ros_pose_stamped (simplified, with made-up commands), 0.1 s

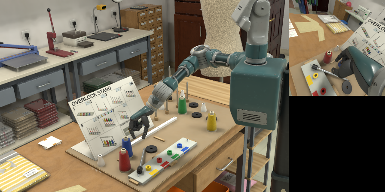R 512 88 158, -11 30 -95, 94 33 0, 14, tips 15 27 124, 15 67 126, 6 44 74, -10 40 66, -21 39 60. Base. Camera -172 1251 941, 44 -80 -40, -89 -46 -6
pose: {position: {x: 0.5121, y: 0.0882, z: 0.1578}, orientation: {x: -0.572, y: -0.804, z: -0.095, w: 0.133}}
gripper: {position: 0.0135}
thumb: {thumb_x: 0.0153, thumb_y: 0.0267, thumb_z: 0.1241}
index: {index_x: 0.0153, index_y: 0.0666, index_z: 0.1255}
middle: {middle_x: 0.0063, middle_y: 0.0438, middle_z: 0.0743}
ring: {ring_x: -0.0100, ring_y: 0.0398, ring_z: 0.0659}
little: {little_x: -0.0215, little_y: 0.0392, little_z: 0.0595}
base: {forward: 0.0000, left: 0.0000, turn_left: 0.000}

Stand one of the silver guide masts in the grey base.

pose: {position: {x: 0.5239, y: 0.0536, z: 0.1153}, orientation: {x: -0.551, y: -0.804, z: -0.127, w: 0.184}}
gripper: {position: 0.0134}
thumb: {thumb_x: 0.0154, thumb_y: 0.0267, thumb_z: 0.1242}
index: {index_x: 0.0151, index_y: 0.0670, index_z: 0.1255}
middle: {middle_x: 0.0062, middle_y: 0.0438, middle_z: 0.0745}
ring: {ring_x: -0.0100, ring_y: 0.0399, ring_z: 0.0661}
little: {little_x: -0.0212, little_y: 0.0393, little_z: 0.0597}
base: {forward: -0.0001, left: 0.0000, turn_left: 0.000}
